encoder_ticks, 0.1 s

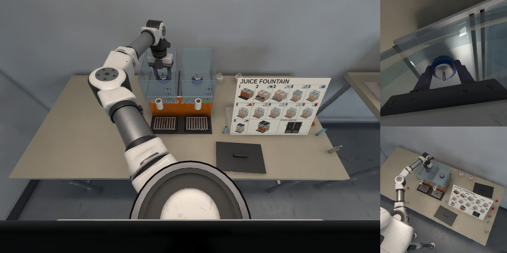R joints -40 92 97 57 83 91 170, 871 138 194, -10 0 -100, -12 -99 1, 55. Torso joints 670. Base. Head 0 58. Camera 239 0 727, 53 0 -85, 0 -100 0
1591,3099,3150,2695,2990,3083,3987,55,670,0,0,2048,2048,2707

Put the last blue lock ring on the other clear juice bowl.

1590,3101,3153,2702,2993,3083,3986,69,670,0,0,2048,2048,2706
